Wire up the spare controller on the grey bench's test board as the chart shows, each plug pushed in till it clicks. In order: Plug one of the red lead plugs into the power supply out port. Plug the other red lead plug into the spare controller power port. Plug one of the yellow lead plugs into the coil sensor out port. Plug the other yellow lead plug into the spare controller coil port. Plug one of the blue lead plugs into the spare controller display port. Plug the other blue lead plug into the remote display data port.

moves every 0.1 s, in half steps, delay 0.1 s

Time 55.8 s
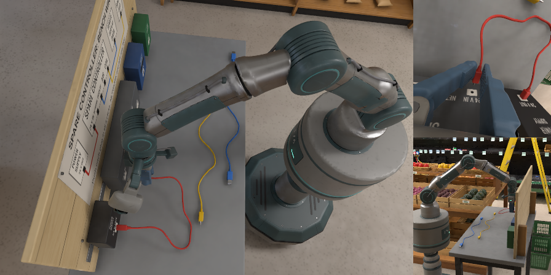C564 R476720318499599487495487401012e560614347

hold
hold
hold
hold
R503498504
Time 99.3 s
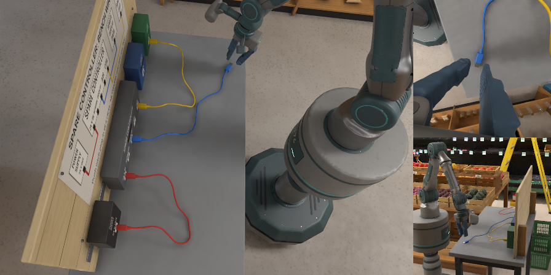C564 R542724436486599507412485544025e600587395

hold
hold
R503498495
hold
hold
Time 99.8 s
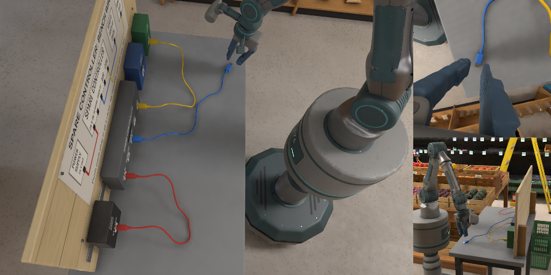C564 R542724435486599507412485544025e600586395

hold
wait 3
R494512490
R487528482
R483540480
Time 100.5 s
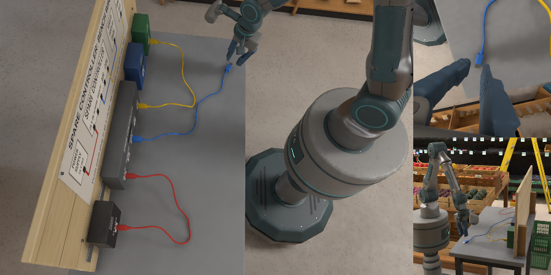C564 R541726434486599507412485544025e597588395

R485542481
R490536488
R496528495
R498520499
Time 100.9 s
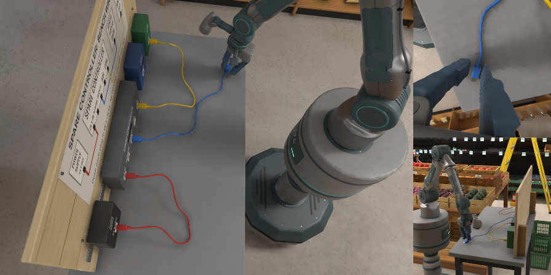C564 R538735431487599507412485544025e590592398

R500514500
R500506500
hold
hold
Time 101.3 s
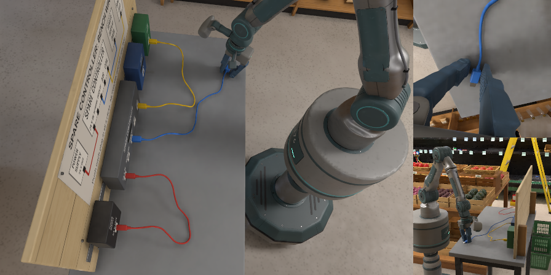C564 R537737431486599507412485544025e589593399

R501502498500500500475
hold
hold
hold
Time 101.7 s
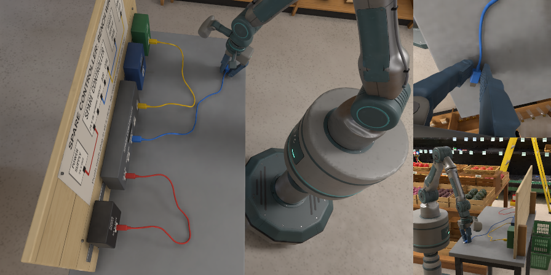C564 R537737431486599507412485544016e589593399

hold
hold
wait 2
R501478498
R499456497502498501500
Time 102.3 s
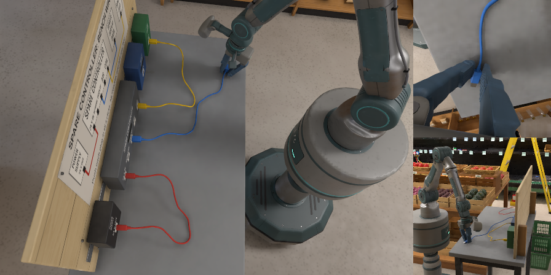C564 R537736431486599507412485544016e590592398

R492442489502486501500
R484444478500474500500
R475458474500468500500
R472472472500464500500
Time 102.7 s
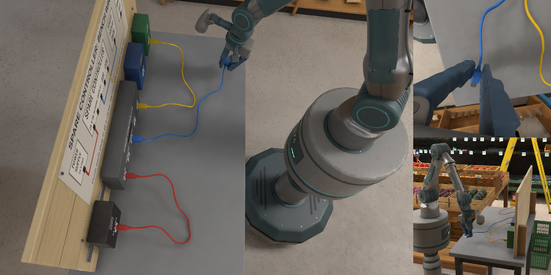C564 R534725428485599505406484529016e595588393

R473478470499464502500
R473476470499464502500
R475476471499464502500
R474480473500464500500
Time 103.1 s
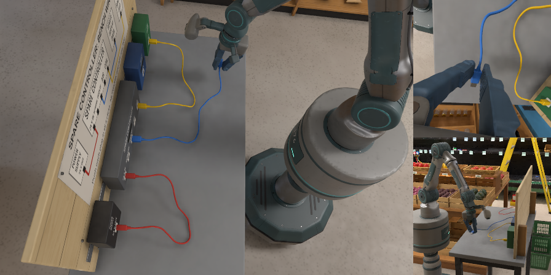C564 R527721422484599501401484502016e595587390

R471482474500462500500
R469484473497464501500
R469484477497464501500
R468486479499464502500
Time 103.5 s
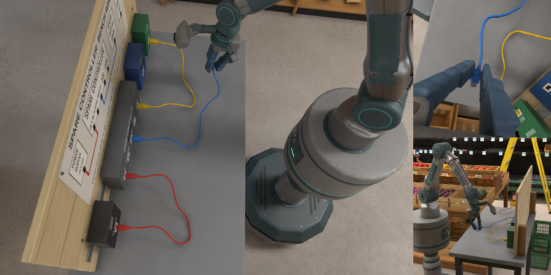C564 R520718417484599496405484474016e593588389

R468488479499464502500
R467490481500464500500
R465492481500464500500
R462494482499464502500
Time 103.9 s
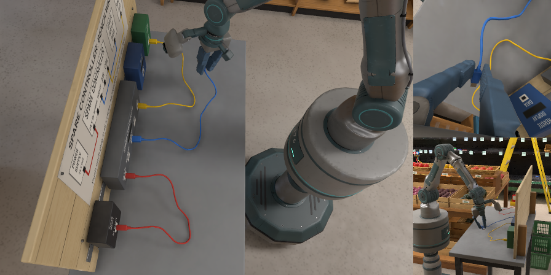C564 R512716412486599491416484449016e588590388

R463496485499464502500
R462496487499464502500
R461498489500464500500
R461498489500464500500
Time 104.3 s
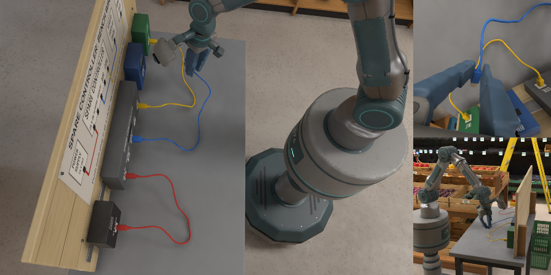C564 R503716410489599487434483427016e582595389

R462500491499464502500
R462502491499464502500
R462504491499464502500
R461506493500464500500
